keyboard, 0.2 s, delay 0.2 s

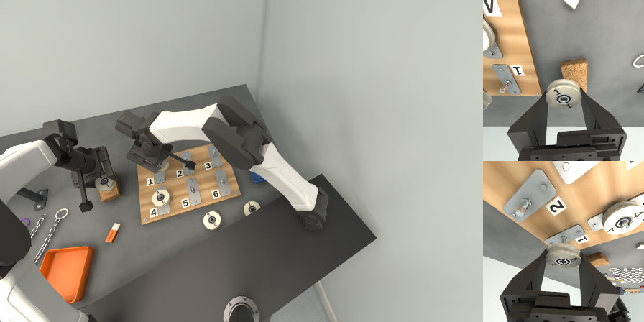R -289 648 372, -44 88 18, -38 0 -93, 59. L -457 640 296, -10 96 28, -91 2 -41, 59. Camera 1490, 0 86 51, 100 0 0

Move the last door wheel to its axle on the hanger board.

R> d36 s6 e1 x3 L> d35 w24 e6 x3
